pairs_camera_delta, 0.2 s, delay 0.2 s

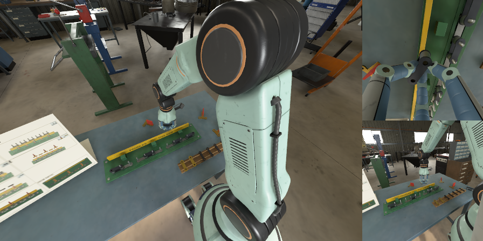R -72 37 672, -3 63 78, 10 78 -62, 0, tips 0 -14 145, 4 1 145, -6 2 145. Base. Head -28 52. Camera 643, 0 -62 -79

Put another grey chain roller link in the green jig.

position x=-16 y=+75 z=-54 rotation rx=-0.5 ry=-12.6 rz=-14.7 grip=+5 thumb thumb_x=+0 thumb_y=+14 thumb_z=-8 index index_x=-19 index_y=-9 index_z=-13 middle middle_x=+19 middle_y=-9 middle_z=-13
